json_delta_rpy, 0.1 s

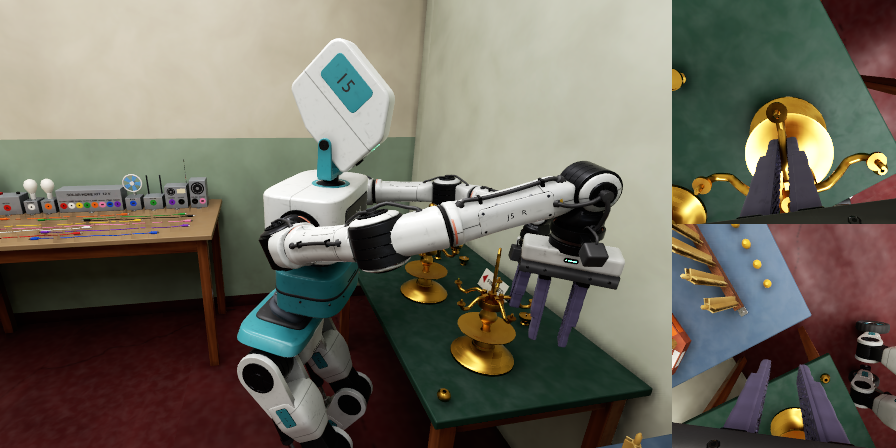R 569 -311 356, 0 8 -100, -99 11 1, 32. L 576 90 194, -9 1 -100, 9 -100 -1, 9. Base. Camera 402 -941 741, -30 89 -34, 95 32 2

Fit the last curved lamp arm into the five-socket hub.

{"left": {"grip": 0.25}}
